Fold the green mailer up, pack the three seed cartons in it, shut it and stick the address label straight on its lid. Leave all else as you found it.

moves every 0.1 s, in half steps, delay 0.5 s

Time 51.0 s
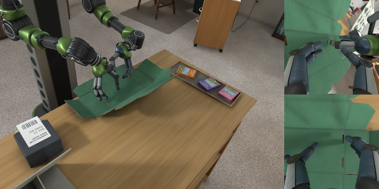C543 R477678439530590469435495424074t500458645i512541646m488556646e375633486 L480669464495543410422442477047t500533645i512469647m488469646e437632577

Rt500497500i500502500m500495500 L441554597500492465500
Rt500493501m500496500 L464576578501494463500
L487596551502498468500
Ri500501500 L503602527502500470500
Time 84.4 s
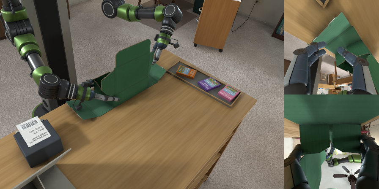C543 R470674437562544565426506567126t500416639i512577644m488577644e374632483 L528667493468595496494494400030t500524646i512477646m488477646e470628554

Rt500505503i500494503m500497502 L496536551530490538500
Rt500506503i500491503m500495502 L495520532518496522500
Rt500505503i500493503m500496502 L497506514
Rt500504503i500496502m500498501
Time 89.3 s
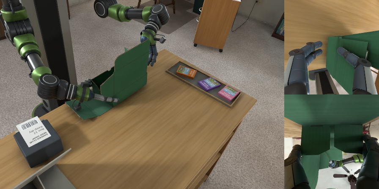C543 R469674437562544565426506567126t500411638i512583641m488583642e374632483 L515658471500588453432465436037t500522642i512468646m488468646e458631560

Rt500507504i500491504m500493503 L505544511487476454500t500498500
Ri500491504 L504526510494484473500t500496500
Ri500492504 Lt500494500
Ri500495502m500497501 Lt500493500
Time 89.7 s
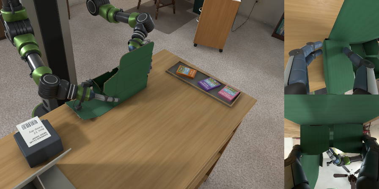C543 R469674437562544565426506567126t500413638i512581642m488582643e374632483 L510666465526575439420481443055t500540646i512468646m488468646e447633568

Rt500504502i500497501 L500502503t500492499
Rt500503502i500498501m500498501 Lt500492499
Ri500499500 Lt500492499
Rt500502501 Lt500493499
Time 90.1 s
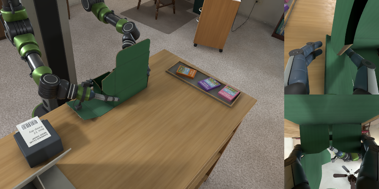C543 R469674438562544565426506567126t500415639i512578644m488578644e374632483 L511673465552559438425497434057t500542646i512468646m488468646e439632577

Ri500499500
Ri500501500
L500504503503500503500t500499500i500505500m500505500
L504512504510498507500t500501500
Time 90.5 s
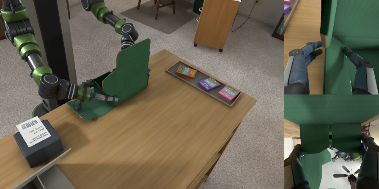C543 R470674437562544565426506567126t500415639i512578644m488578644e374632482 L511674465554557438426498433051t500537646i512468646m488468646e439632577

L508520506515494513500i500505500
L510528507521492516500i500505500m500505500
L510528507518492516500t500497500i500501500m500501500
L507520504514496512500t500491499i500504499m500504499
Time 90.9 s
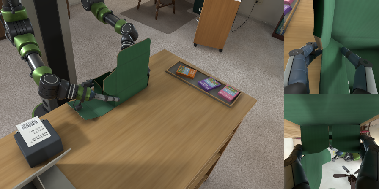C543 R469674437562544565426506567126t500415640i512579644m488578645e374632483 L511674465554557438426498433046t500532645i512468646m488468646e439632577

Lt500486497i500507498m500507498
Lt500485496i500509497m500509497
Lt500487497i500510498m500510498
Lt500492499i500507499m500507499
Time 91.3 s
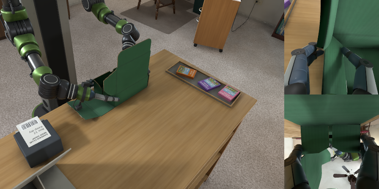C543 R469674438562544565426506567126t500415639i512579644m488578645e374632483 L512676466552564443427498431042t500533645i512473646m488473646e440632576

Lt500495499
Lt500496499i500504499m500504499
L499500501t500490497i500509498m500508498
L500502503t500484494i500514496m500513496
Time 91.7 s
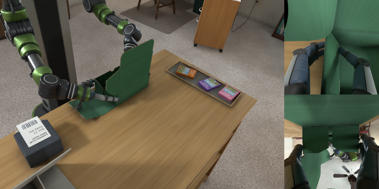C543 R470674437562544565426506567126t500416640i512579644m488578645e374632483 L513679467550569448429499430027t500523643i512478645m488479645e442633574

Lt500483494m500514496
L500502503t500483493i500515495m500515495
Lt500481492i500517494m500517494
Lt500479491i500518493m500518493
Lt500477489i500520492m500520492
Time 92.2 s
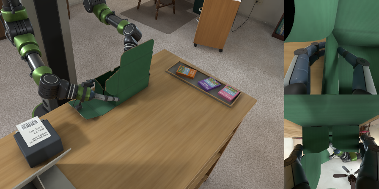C543 R469674437562544565426506567126t500416640i512579644m488578645e374632483 L513679467550570448429499430025t500522644i512480645m488480645e442633574

Lt500479490
Lt500478490i500521492m500520492
Lt500479490i500520492m500520492
hold
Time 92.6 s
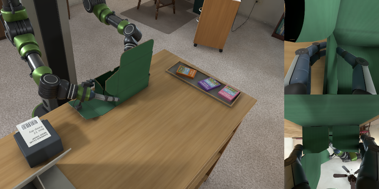C543 R469674437562544565426506567126t500416640i512579644m488578645e374632483 L513679467550569448429499430019t500518643i512482645m488483645e442633574

hold
L499504501491506503500t500481491i500517493m500517493
L500510503487512504500t500491497i500508498m500508498
L498516504487512504500t500501500i500499500m500499500
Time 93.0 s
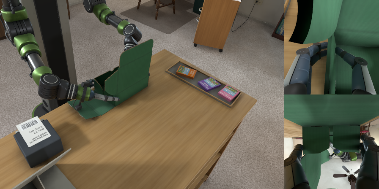C543 R469674437562544565426506567126t500416640i512579644m488579644e374632483 L513680467550570449429499430013t500515642i512485644m488485644e442633573

L500520503t500502500i500498500m500498500
L500526503m500498500
L500530503
L500532503
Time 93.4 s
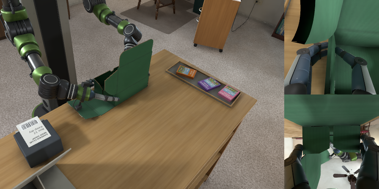C543 R469674437562544565426506567126t500416640i512579644m488579644e374632482 L513680467549569447428498430012t500515642i512485644m488485644e442633573

L500532503
L501532501
hold
hold
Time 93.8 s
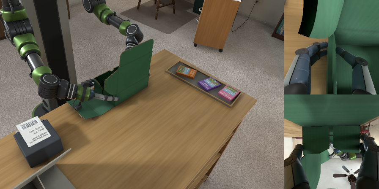C543 R469674438562544565426506567126t500416640i512579644m488579644e374632482 L513680467546569444426495433019t500518643i512482645m488482645e442632572

Lt500498499
hold
hold
hold
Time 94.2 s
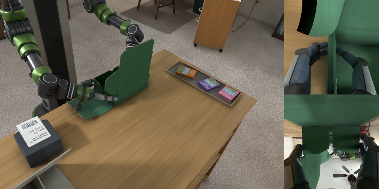C543 R469674438562544565426506567126t500416640i512579644m488578644e374632482 L513681467544571445426494433019t500519643i512483645m488482645e443633572

hold
Lt500506503i500500502m500499502
L497518497490500493500i500501502m500500502
L497516497t500506503m500501502
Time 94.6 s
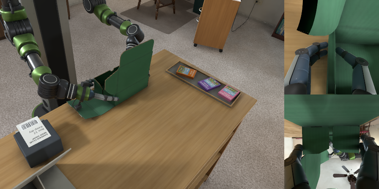C543 R469674438562544565426506567126t500416640i512579644m488578645e374632482 L513681468544572446426495433018t500518643i512483645m488482645e443633572

L499514499i500504500m500502501
L499514499i500505500m500502501
L499512499i500505500m500503501
L497510497i500499500m500503501
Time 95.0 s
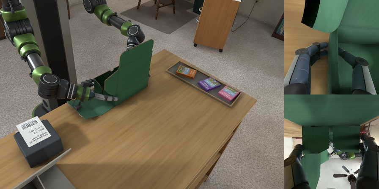C543 R469674438562544565426506567126t500416640i512579644m488579644e374632482 L513682468543571444425494434020t500520644i512483646m488483645e443633572

L497508497t500494498i500504498m500502499
L497506497t500482493i500513494m500510495
Lt500472487i500522490m500519491
L496504498t500475487i500524488m500522489
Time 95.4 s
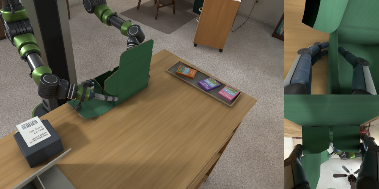C543 R469674438562544565426506567126t500416640i512579644m488579644e374632482 L513681468544570444425493434022t500525646i512486647m488485646e443633572

Ri500501499 L496502498t500484493i500524489m500522490
hold
hold
R501500501i500499500 Li500522488
Rt500502501i500497501m500492503
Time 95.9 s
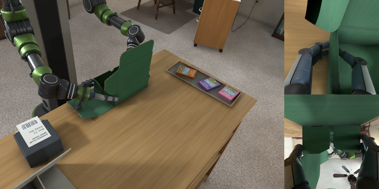C543 R469674438562544565426506567126t500416640i512580644m488580643e374632482 L513682468544570444425493434005t500511641i512489645m488488645e443633572

Rt500503502i500496502m500489505
Rt500505502i500495502m500487505
Rt500507504i500494503m500485506 L494502500
Rt500505503i500495502m500489505
Rt500503502i500497502m500492504 L494504500497500494500t500488495i500517492m500515493
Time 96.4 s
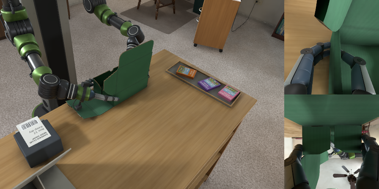C543 R469674438562544565425506566126t500416640i512580643m488581643e374632482 L513681467544569443425493434003t500512642i512491646m488491645e442633572

Rt500501500i500499500m500497501 L493508498502494490500t500496499i500506498m500505498
Rt500499499i500501499m500501499 L492512497508488485500t500501500i500499500m500499500
Rt500498498i500502498m500502498 L492516497508486485500t500501500m500499500
Rt500497498i500503498m500503498 L494522497
Rt500499499i500503498m500503498 L496524498
L499528499
Lt500497499
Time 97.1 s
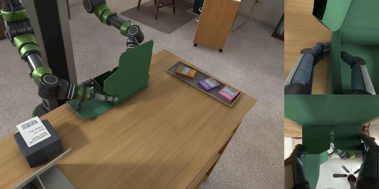C543 R469674437562544565425506566126t500415640i512580643m488581643e374632482 L513681467546570445426496433006t500513642i512490646m488490645e442633573

L497528497
Rt500502501 Lt500496498
Rt500503501 Lt500495498
hold
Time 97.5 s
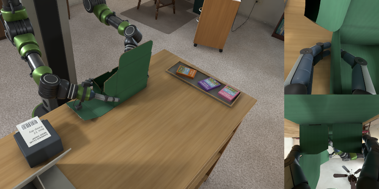C543 R470674438562544565426506567126t500411637i512583641m488584641e374632482 L513682467549570448428499431008t500516643i512490646m488490645e442633573

Rt500503502 Lt500494498
Rt500503502
hold
Rt500504502 Lt500494498
Lt500493497
Rt500504503 Lt500497498i500495500m500495500
L497518497499488487500t500502500i500490500m500489501
Rt500504503 L497508497502482484500t500506502i500490501m500487502
L496498496t500508503i500492501m500486503
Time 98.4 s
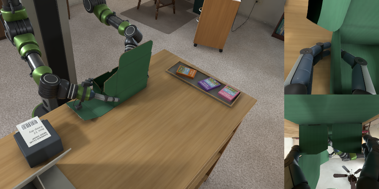C543 R469674438562544565426506567126t500411636i512584640m488585640e374632482 L513682467548571448428499431008t500515642i512490646m488489645e443633572

L496490496t500508503m500488503
L496490496t500507502m500495501
Rt500505502 Lt500505501m500502500
L497496500497494491500m500505499
Rt500504502 L499500501
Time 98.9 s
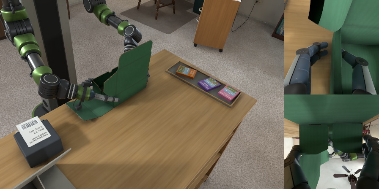C543 R470674437562544565426506567126t500411637i512584640m488585640e374632482 L513682468551571452430501428024t500521644i512481646m488479646e442633573

hold
L500506500t500499500m500501500
Rt500503502 L500512500
L500516500t500498500
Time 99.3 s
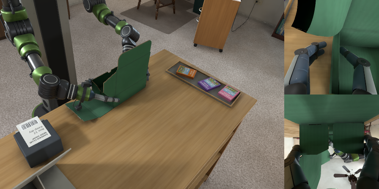C543 R470674437563544564426506567126t500413637i512584640m488585640e374633483 L513680467554569452432503427034t500528646i512479646m488475647e441633574

Rt500503502 L499520501t500498500
L499522501t500497500
L499524501
L500526500
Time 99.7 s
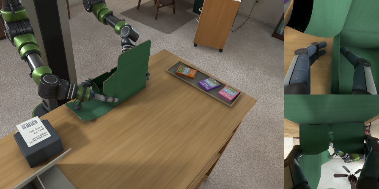C543 R469674437563544565426506567126t500413637i512584640m488585640e374632483 L513680467555568453433503426033t500529646i512479646m488478646e441632575

hold
L500524500t500499499
hold
hold
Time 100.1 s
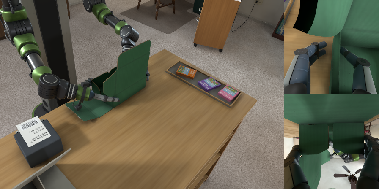C543 R469674437563544565426506567126t500412637i512584640m488585640e374632483 L513681467555570453433503426031t500526646i512479646m488478646e442632574

hold
Li500504500m500504500
L501520499t500500501i500505500m500505500
L501518499t500501500
